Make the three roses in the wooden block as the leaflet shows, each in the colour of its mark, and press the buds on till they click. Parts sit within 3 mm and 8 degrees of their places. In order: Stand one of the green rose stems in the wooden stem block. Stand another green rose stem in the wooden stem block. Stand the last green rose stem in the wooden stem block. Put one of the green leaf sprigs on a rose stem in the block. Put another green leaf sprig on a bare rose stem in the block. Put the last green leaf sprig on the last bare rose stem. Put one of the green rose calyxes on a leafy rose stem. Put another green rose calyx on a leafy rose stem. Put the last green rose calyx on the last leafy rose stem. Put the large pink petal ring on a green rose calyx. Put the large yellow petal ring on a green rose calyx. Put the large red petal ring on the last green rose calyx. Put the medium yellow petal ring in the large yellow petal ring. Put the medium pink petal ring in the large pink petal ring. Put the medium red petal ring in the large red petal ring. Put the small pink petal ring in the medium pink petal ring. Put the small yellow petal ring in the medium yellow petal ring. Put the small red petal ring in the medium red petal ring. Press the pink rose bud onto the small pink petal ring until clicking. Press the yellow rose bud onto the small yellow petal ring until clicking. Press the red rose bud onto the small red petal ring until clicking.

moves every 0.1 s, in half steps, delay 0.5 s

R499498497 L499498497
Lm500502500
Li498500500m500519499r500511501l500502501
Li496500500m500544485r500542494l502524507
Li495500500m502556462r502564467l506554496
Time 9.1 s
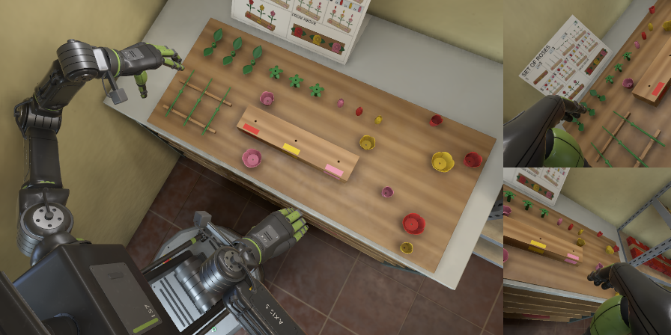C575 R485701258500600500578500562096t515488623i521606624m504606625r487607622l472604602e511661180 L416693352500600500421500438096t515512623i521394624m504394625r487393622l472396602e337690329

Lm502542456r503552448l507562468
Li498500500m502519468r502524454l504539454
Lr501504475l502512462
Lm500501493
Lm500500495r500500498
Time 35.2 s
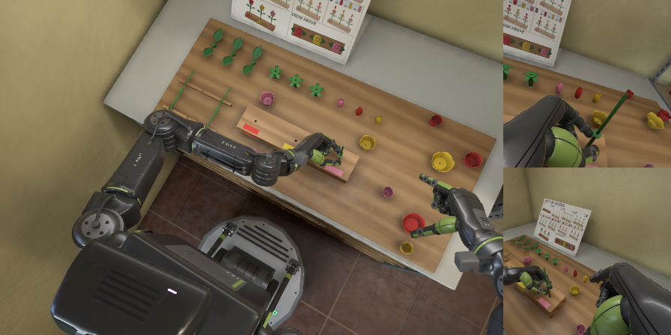C575 R561688269450585518521492597072t515488623i516605624m506544574r490540566l478539560e565671166 L527732308578558476478489403004t515467624i515439625m506456572r490459565l478461558e413708322

L488490502
L476482505t500503500i500498500
L457476515496496505500
L438476524493492512500i500498500e462470519
L424480531490488518500e454460522
L417488539488484523500e451462519
L412494544487480525500e451464514
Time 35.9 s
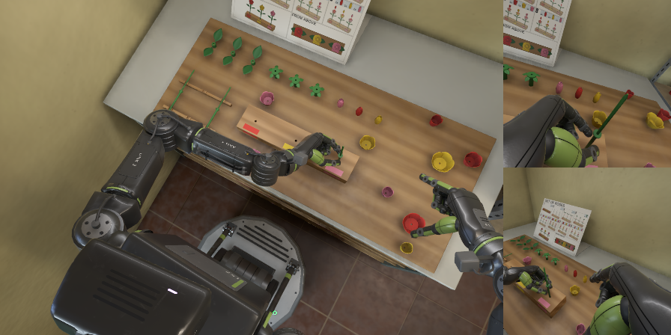C575 R561688269450585518521492597072t515488623i516605624m506544574r490540566l478539560e565671166 L524730309578558476479489403005t515468624i515438625m506456574r490459565l478461559e411707323

L411496543487480527500e450464511
L408498544486480529500e451468508
L407498546486480529500e450468505
L407500546486480529500e446468504
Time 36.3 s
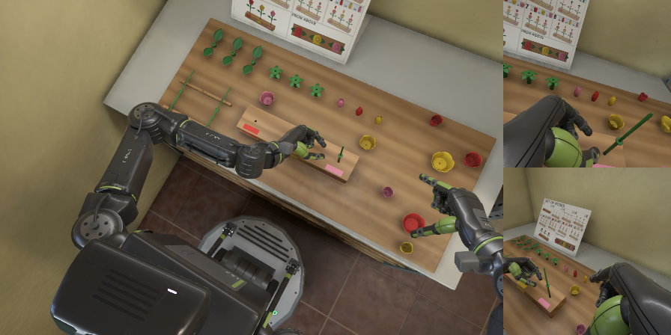C575 R561687269450585518521492597072t515488623i516605624m506544574r490540566l478539560e565671166 L509727316572566479490480403009t515470624i515437625m506456574r490459565l478461559e401700328

L407500546486480529500e454468500
L409502547486480529500e458474497
L408502548486480529500e458476496
L408504548486480529500e461476495
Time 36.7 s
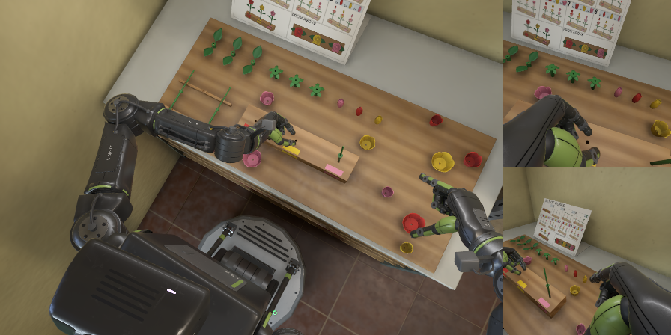C575 R561688269450585518521492597072t515488623i516605624m506544574r490540566l478539560e565671166 L491727324562576482507471405009t515470624i515437625m506456574r490459565l478461559e389693329

L406504548486480529500
L406504548486478529500
L408504548486478529500
L411506547486480529500
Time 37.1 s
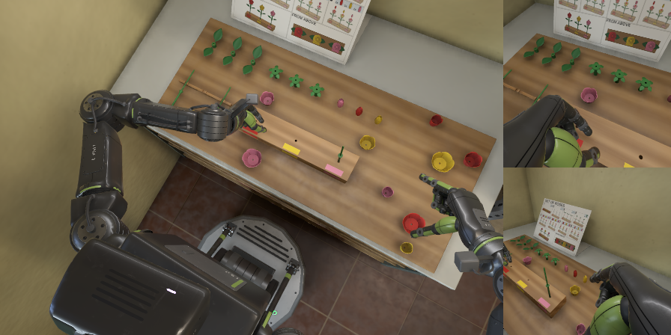C575 R561687269450585518521492597072t515488623i516605624m506544574r490540566l478539560e565671166 L471728334548586481528465411009t515470624i515437625m506456574r490459565l478461559e378687329

L412508545487480527500
L410508545487480527500
L412508545486480529500e490482498
L412510545487480527500e494474500
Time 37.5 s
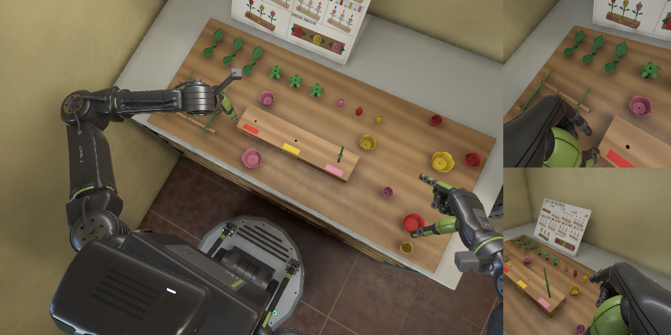C575 R561687269450585518521492597072t515488623i516605624m506544574r490540566l478539560e565671166 L450729345532592477550463421009t515470624i515437625m506456574r490459565l478461559e371683327

L414512544487482527500e497472501
L420518540489484526500e505482504
L431520536491484522500e512494507
L453524524494488515500
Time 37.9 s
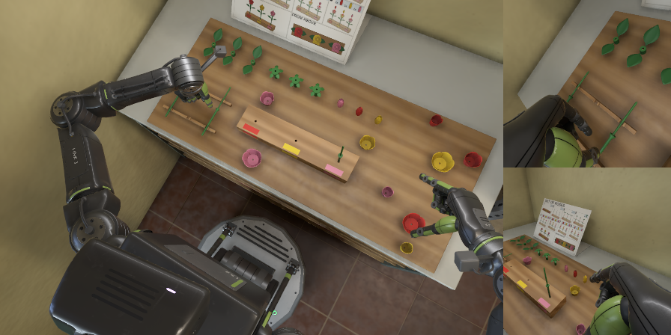C575 R561687269450585518521492597072t515488623i516605624m506544574r490540566l478539560e565671166 L430731355517594470568467435009t515470624i515437625m506456574r490459565l478461559e367681326

L479528509
L493520501501500503500
L498508499
hold
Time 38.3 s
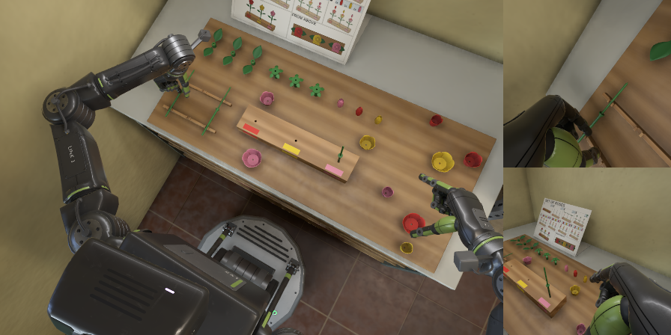C575 R561688269450585518521492597072t515488623i516605624m506544574r490540566l478539560e565671166 L409736366502592461583477450009t515470624i515437625m506456574r490459565l478461559e368677327

hold
L496508498
L494520500
L493526501500498500500
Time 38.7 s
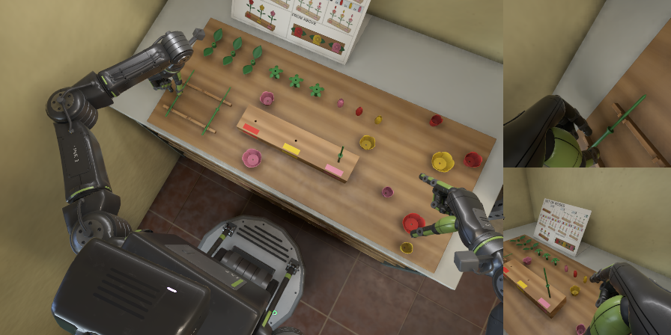C575 R561687269450585518521492597072t515488623i516605624m506544574r490540566l478539560e565672166 L407740367500592460585479451009t515470624i515437625m506456574r490459565l478461559e369678327

L496528500
L498526499
L498520499
L498510499
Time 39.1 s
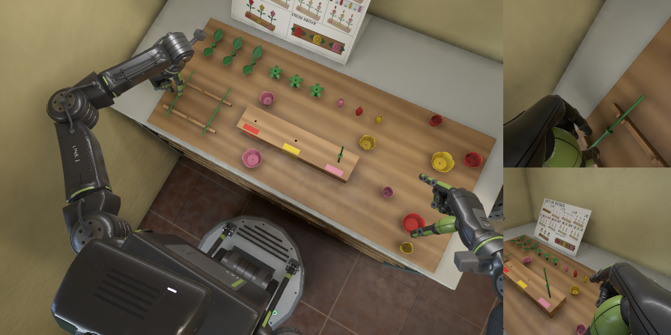C575 R561687269450585518521492597072t515488623i516605624m506544574r490540566l478539560e565672166 L406742367500592461585479451009t515470624i515437625m506456574r490459565l478461559e369679327

hold
hold
L499498497
hold
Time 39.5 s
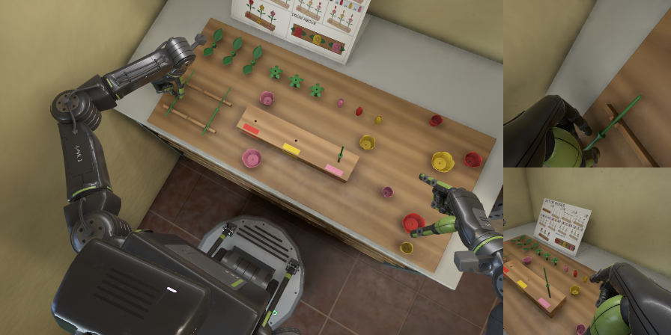C575 R561688269450585518521492597072t515488623i516605624m506544574r490540566l478539560e565672166 L406748367500592460585479452009t515470624i515437625m506456574r490459565l478461559e369682327

hold
L498496499t500495500i500505500
hold
Lt500495500i500505500
Lt500496500i501506500
Lt500496500i501505500
Lt500496500i501506500
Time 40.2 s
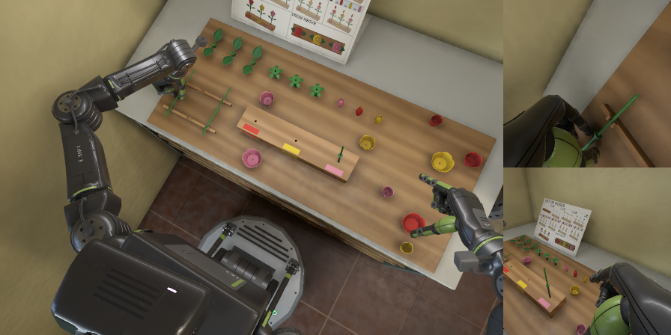C575 R561687269450585518521492597072t515488623i516605624m506544574r490540566l478539560e565672166 L406748367500592461585479452008t515469624i515437626m506456574r490459565l478461559e369682327

Lt500499500
Lt500497499i500505498m500500499r500500499l501500499
Lm500500497r500500498l501499498
Lt501493498i501505498r500500497
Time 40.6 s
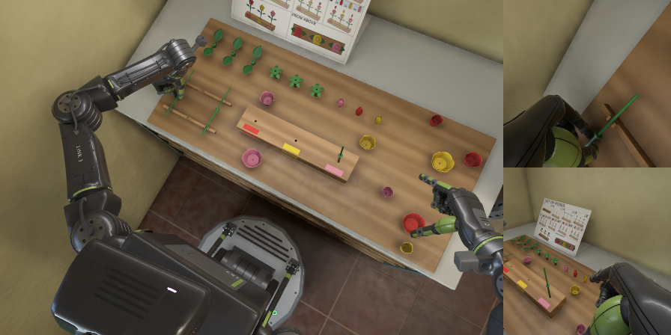C575 R561687269450585518521492597072t515488623i516605624m506544574r490540566l478539560e565672166 L406748367500592461585479452000t515464624i516444626m506456574r490459565l478461559e369682327

Lm500500497l500499498
Lt501494499r500500498
hold
L498496499
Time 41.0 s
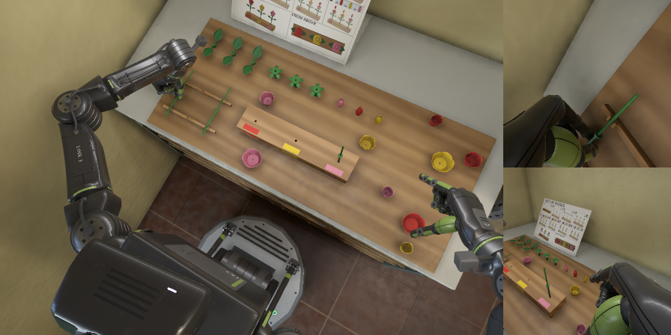C575 R561687269450585518521492597072t515488623i516605624m506544574r490540566l478539560e565672166 L406748367500592461585479452000t515464625i516447626m506456573r490459565l479461558e369682327

L501482498
L503466497502502496500
L513456490507508488500
L527450483511512479500
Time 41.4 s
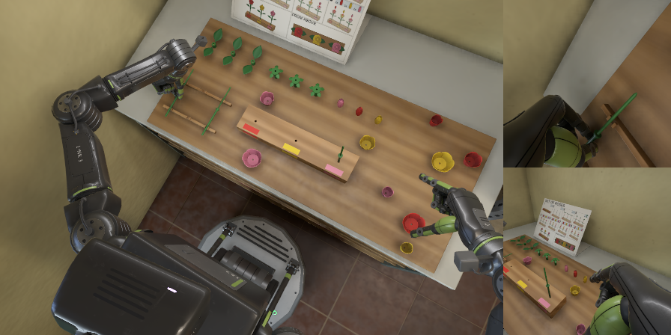C575 R561687269450585518521492597072t515488623i516605624m506544574r490540566l478539560e565672166 L406748367500592461585479452000t515463625i517446626m506456570r490459562l478460556e369682327

L540452478513516473500
L550458473516516472500e468482484
L558464470517516470500
L560468471515518469500
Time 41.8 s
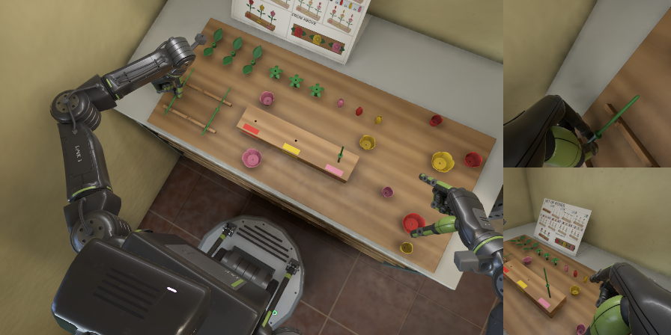C575 R561688269450585518521492597072t515488623i516605624m506544574r490540566l478539560e565672166 L407742367503593463583477449000t515462625i517446626m506456570r490459562l478460556e367679326

L561474469514518471500
L561474467514516471500
L561476467514516471500
L561478469517518470500
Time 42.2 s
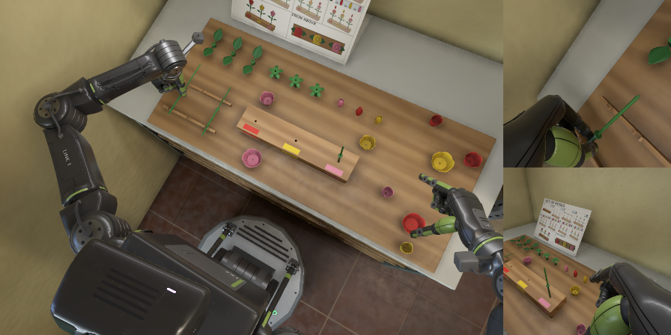C575 R561687269450585518521492597072t515488623i516605624m506544574r490540566l478539560e565670166 L419733362519594473570468436000t515462625i517446626m506456570r490459562l478460556e360676323

L561482469517518470500
L561482469514518471500
L561482469514518471500e496500498
L563484468515516469500
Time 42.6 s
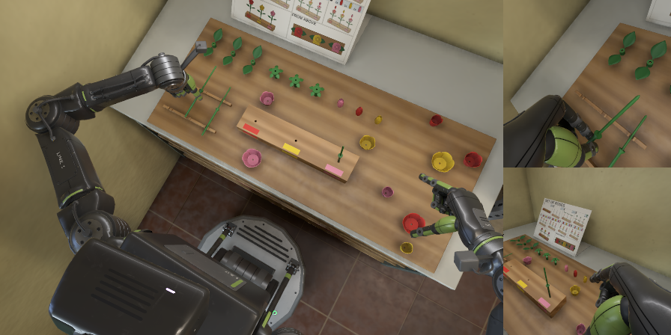C575 R561688269450585518521492597072t515488623i516605624m506544574r490540566l478539560e565671166 L434728355536591480553463424000t515462625i517446626m506456570r490459562l478460556e357676321

L563486468517516470500
L563486468517518470500
L562486470515518469500
L562488470515518469500
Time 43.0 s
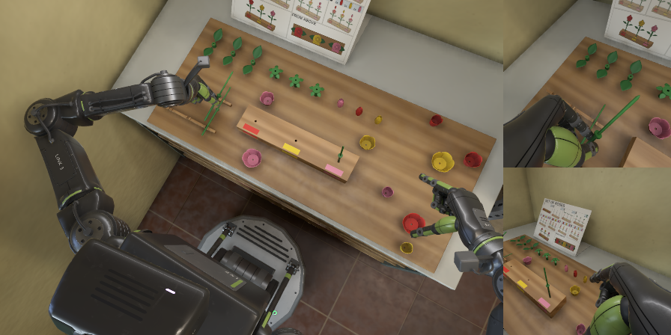C575 R561687269450585518521492597072t515488623i516605624m506544574r490540566l478539560e565671166 L446724349550585484536463415000t515462625i517446626m506456570r490459562l478460556e356677321

L562490470516516472500
L562490470516516472500e525524508
L564490471517518470500
L562494470517518470500
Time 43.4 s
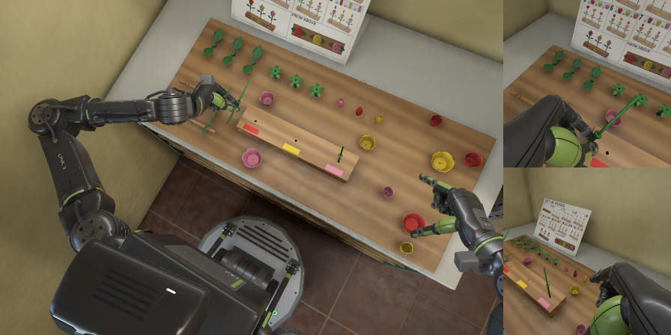C575 R561687269450585518521492597072t515488623i516605624m506544574r490540566l478539560e565671166 L462721343566574487516468407000t515462625i517446626m506456570r490459562l478460556e358681321

L562496470515516469500
L564496471515516469500
L562500472516516472500e538552498
L555504473514514476500e536550496
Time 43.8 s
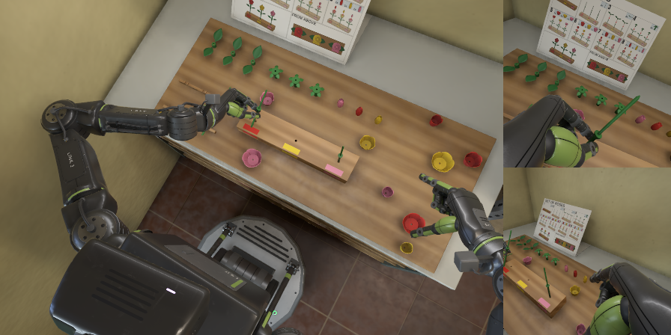C575 R561687269450585518521492597072t515488623i516605624m506544574r490540566l478539560e565671166 L477718336579560485498478402000t515462625i517446626m506456570r490459562l478460556e363687323

L537510483510510482500
L518514492505504489500
L503510497502502494500
hold
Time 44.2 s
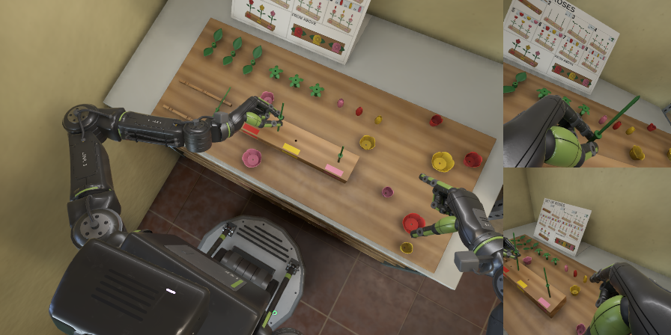C575 R561688269450585518521492597072t515488623i516605624m506544574r490540566l478539560e565671166 L492717330588543480481493402000t515462625i517446626m506456570r490459562l478460556e371698323

hold
L498498499
hold
L495500496497500501500
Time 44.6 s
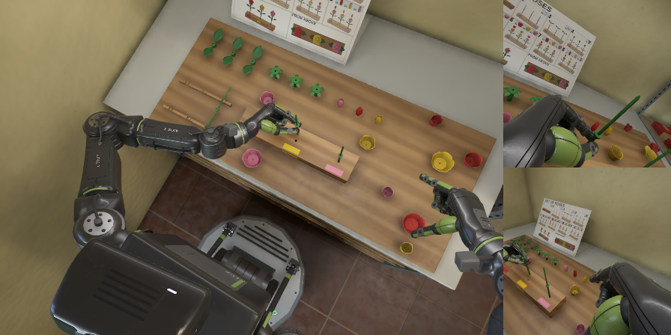C575 R561688269450585518521492597072t515488623i516605624m506544574r490540566l478539560e565671166 L500720326591534477475501403000t515462625i517446626m506456570r490459562l478460556e375706321

L492504494494500504500
L490504494491500505500
L490504492492500503500
hold
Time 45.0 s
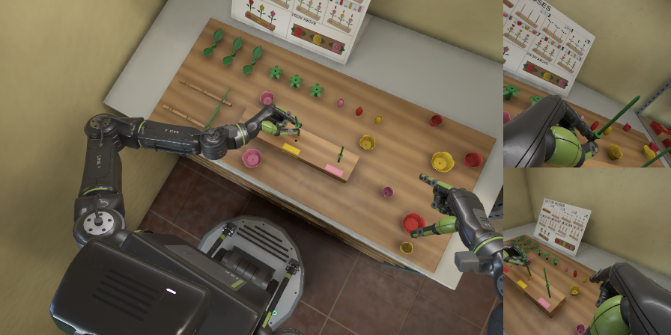C575 R561688269450585518521492597072t515488623i516605624m506544574r490540566l478539560e565671166 L500720326591534476474501403000t515462625i517446626m506456570r490459562l478460556e375706321

hold
hold
hold
hold
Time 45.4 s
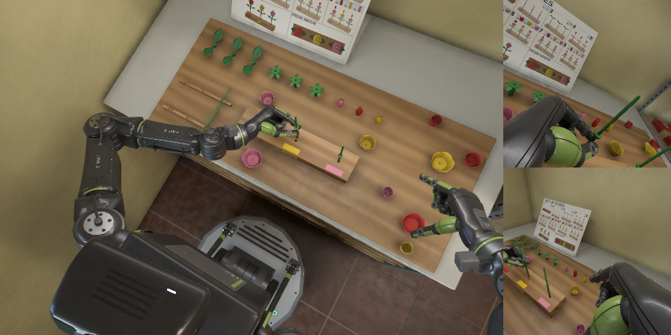C575 R561688269450585518521492597072t515488623i516605624m506544574r490540566l478539560e565671166 L498721325590535475475496403000t515462625i517446626m506456570r490459562l478460556e374704322

hold
L496502500
L496506500
L496506498
L498506499
L498506499
L496506498
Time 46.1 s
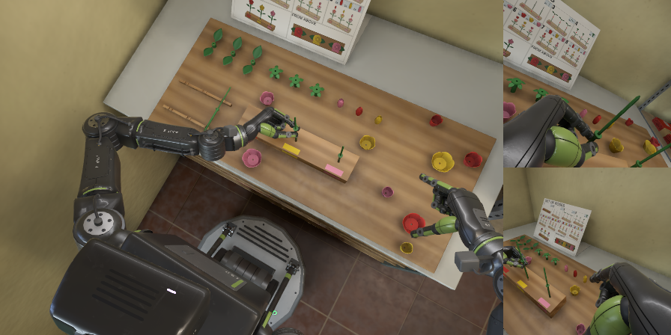C575 R561688269450585518521492597072t515488623i516605624m506544574r490540566l478539560e565671166 L498722325590535475475495403000t515462625i517446626m506456570r490459562l478460556e374705322

L496510498
L498514499
L498518499
L496520498e502508494
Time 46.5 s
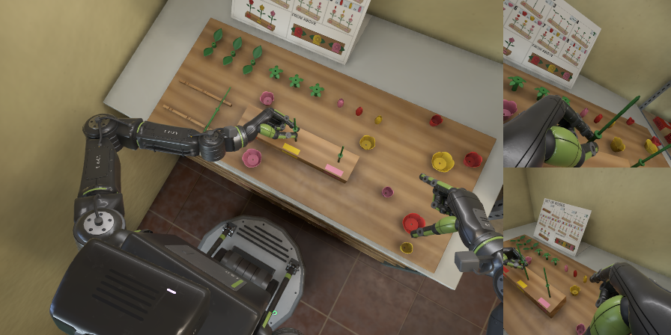C575 R561688269450585518521492597072t515488623i516605624m506544574r490540566l478539560e565671166 L498724325590535475475495403000t515462625i517446626m506456570r490459562l478460556e373706321

L496520498
L498516499
L498508499
hold
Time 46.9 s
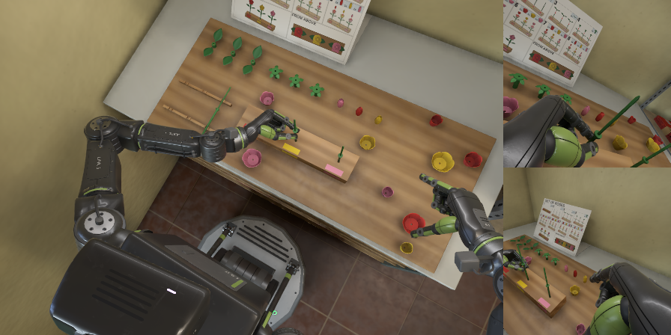C575 R561688269450585518521492597072t515488623i516605624m506544574r490540566l478539560e565671166 L498727325590535474474495403000t515462625i517446626m506456570r490459562l478460556e373708320

hold
Lt500497499i500503499
Lt499500500i500501500
Lt500502500i500498500
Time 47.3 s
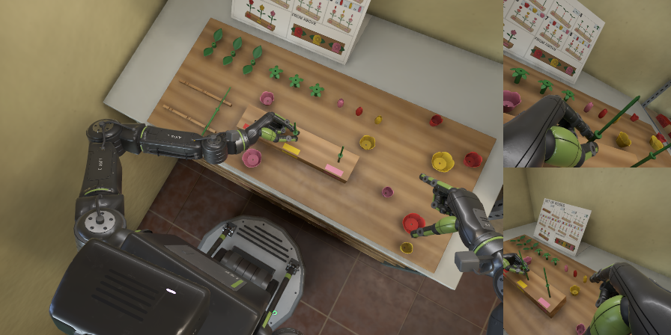C575 R561688269450585518521492597072t515488623i516605624m506544574r490540566l478539560e565671166 L498731325590535474475495403000t515462625i517446626m506456570r490459562l478460556e373710319

Lt501504500i500496500
Lt501507499i499492499m500500501r500500501l500500501
Lt500505499i499493499m500500503r500500502l500500502
Lt500502500i499496500l500501502
Lr500500502l501501502
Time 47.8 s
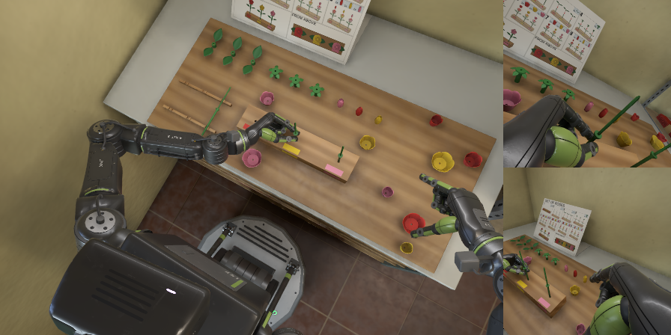C575 R561688269450585518521492597072t515488623i516605624m506544574r490540566l478539560e565671166 L498731325590535475475495403000t514463625i516445626m506456570r490459562l478460556e373710319

Lm500500501r500500502
Lt500499500i500501500m500500501
hold
hold
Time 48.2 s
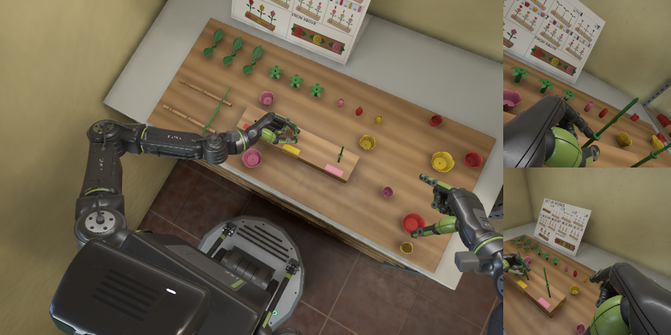C575 R561688269450585518521492597072t515488623i516605624m506544574r490540566l478539560e565671166 L498731325590535475475495403007t515469624i516438625m506456572r490459563l478460558e373710319

L483492504
L466486508499498502500t500502500i500498500
L456484512496494509500
L453484513491492516500
L455488514488488523500
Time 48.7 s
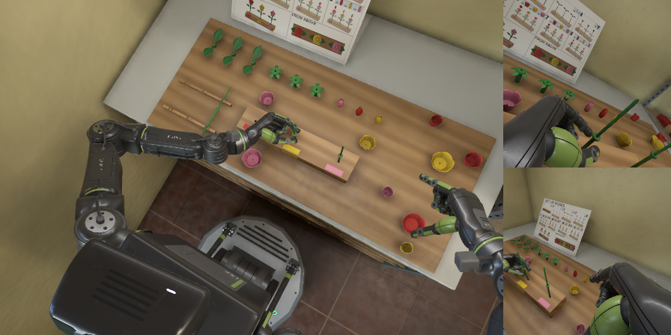C575 R561688269450585518521492597072t515488623i516605624m506544574r490540566l478539560e565671166 L498731325590535475475495403006t515468625i515438626m506456574r490459565l479461559e373710319

L459492515487484527500e490446518
L460494513486484529500
L459496515485484531500
L459496515485484531500
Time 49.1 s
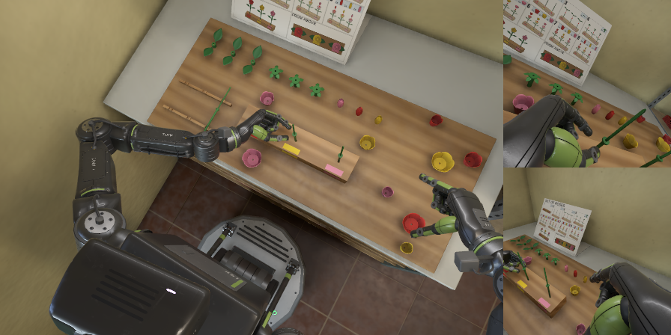C575 R561687269450585518521492597072t515488623i516605624m506544574r490540566l478539560e565671166 L490728327588541477479490403008t515470625i516437626m506456574r490459566l479461559e367703320

L462496514485484531500
L462498514485482531500
L463498517483482530500
L463498517484484528500
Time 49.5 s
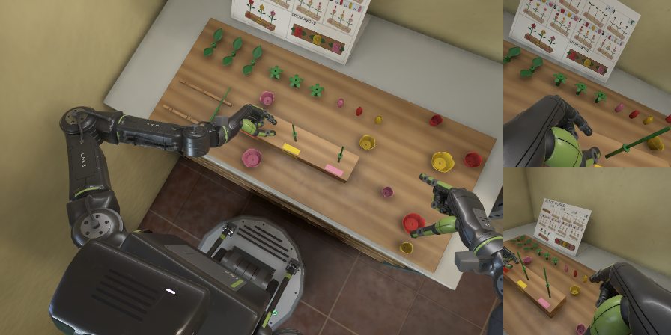C575 R561688269450585518521492597072t515488623i516605624m506544574r490540566l478539560e565670166 L480728331580557482495477403009t515470625i516437626m506456574r490459566l479461559e365692323

L463498517486484529500
L460500518485484531500e517474511
L460500518485482531500
L463500517485482531500
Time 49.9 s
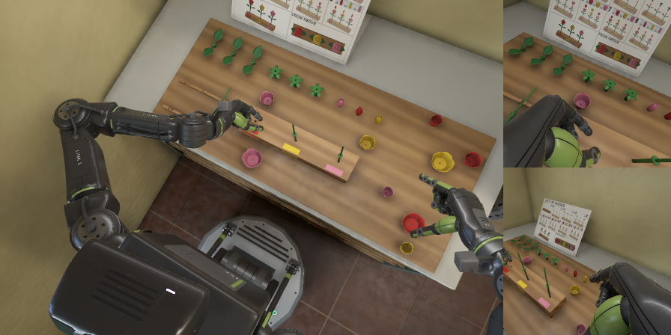C575 R561688269450585518521492597072t515488623i516605624m506544574r490540566l478539560e565670166 L470728335566573484517465408009t515470625i516437626m506456574r490459566l479461559e367686325

L463502517486484529500
L462502519486484529500
L462504519485482531500
L463504517485482531500
